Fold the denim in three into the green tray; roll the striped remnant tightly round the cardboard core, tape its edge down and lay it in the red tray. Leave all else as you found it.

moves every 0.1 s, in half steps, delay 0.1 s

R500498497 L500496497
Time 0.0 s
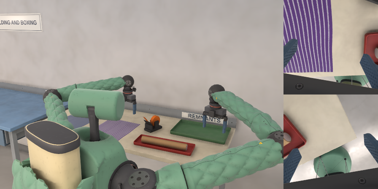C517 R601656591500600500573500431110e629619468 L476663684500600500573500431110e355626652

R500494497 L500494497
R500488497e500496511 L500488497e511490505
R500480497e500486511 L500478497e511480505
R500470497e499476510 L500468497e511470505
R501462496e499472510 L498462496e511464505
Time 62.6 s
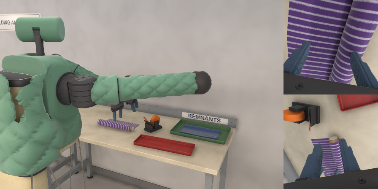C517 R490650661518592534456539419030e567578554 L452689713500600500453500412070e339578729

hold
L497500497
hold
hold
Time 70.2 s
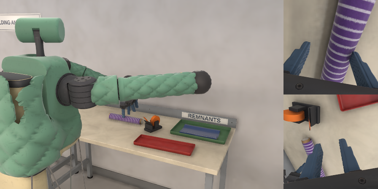C517 R490650661518592534456539419030e567577554 L469693745500600500453500412070e353587727

L519490535e539514491
L518494536
L518498539
L518502539
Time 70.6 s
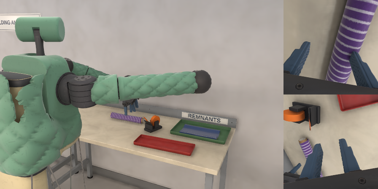C517 R490650661518592534456539419030e567577554 L474692754500600499453499412070e359588725

L514498538
L496488521
L475476501501500499496
L440472490e459482511
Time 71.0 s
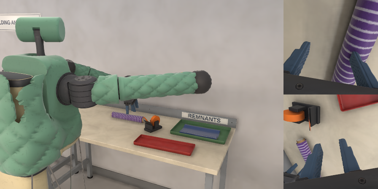C517 R490650661518592534456539419030e567577554 L474690758500600500453499412070e359588725

L415480488501500499492e432482513
L402484487e421488513
L409490485e428496509
L442492491e462498505
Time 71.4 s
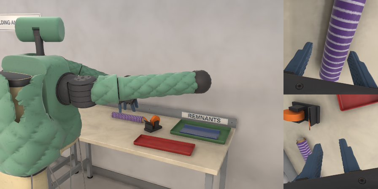C517 R489650661518592534456539419030e567577554 L456687756500600501453501412062e341583728

L477494498e497506500
hold
hold
hold
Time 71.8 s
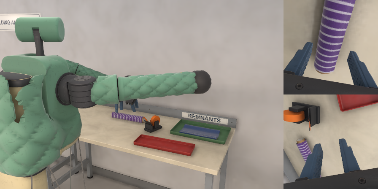C517 R490650661518592534456539419030e567577554 L454687756500600500453500412062e339582729

hold
hold
L497496500
hold
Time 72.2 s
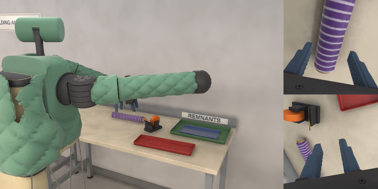C517 R490650661518592534457539419030e567577554 L453687756500600500453500412062e339582729

hold
hold
hold
R497502511506510494500 L482500505505502486500
R498506523512520490500 L466500509511504471497
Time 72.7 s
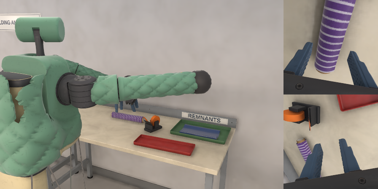C517 R490650661519592535456539419030e567577554 L454687756501600500453501412062e339582729

R495510528515524487500 L454502511512506464500
R496508530517526488500 L456500508512506462500
R501510528517526488500 L461500509513506463500
R503512525514524488500 L465500508513506466500e421526491
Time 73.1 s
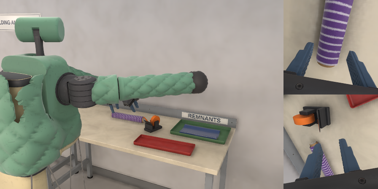C517 R490653668534585540446553434030e565581565 L445688759529595509452523415059e314586729

R506516522512520490500 L473504508509506470500
R509518525511516491500 L483512506507504476500
R515526522508510494500 L496522504505502483500
R519532521504506496500 L506528506504500490500
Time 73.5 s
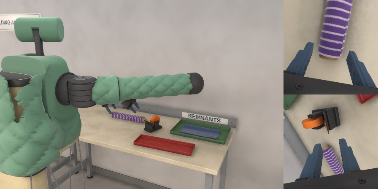C517 R492657673544580541442561445030e563585573 L441691761545588513455536418059e303590727

R523536519e495516514 L516534504
R522536518 L520532505501500499500
R514524511 L514522500
hold
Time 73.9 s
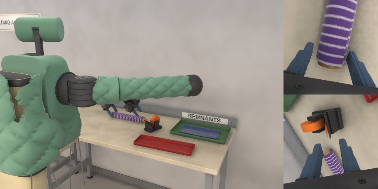C517 R496665677545579541442561446030e562587574 L444698762547587514455537419059e306595727

hold
L497496497500500500497
hold
hold
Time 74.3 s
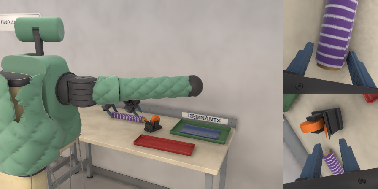C517 R496664677545579541442561446030e562587574 L444697762547587514455537419056e306595727

L501498499500500500497
L500496497
L500496497500500500497
hold
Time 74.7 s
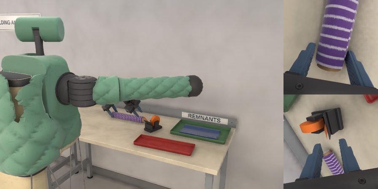C517 R496665677545579541442561446030e562587574 L444698762547587514455537418050e306595727

L500496497500500500497
hold
L499496499500500500497
hold
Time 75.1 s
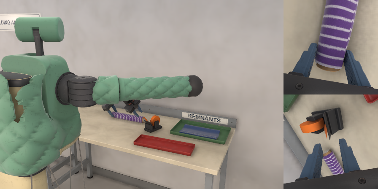C517 R496664677545579541442561446030e562587574 L444697762547587514455537418045e306595727

L497498497501500499497
L498498496
L500498497500500500497
hold
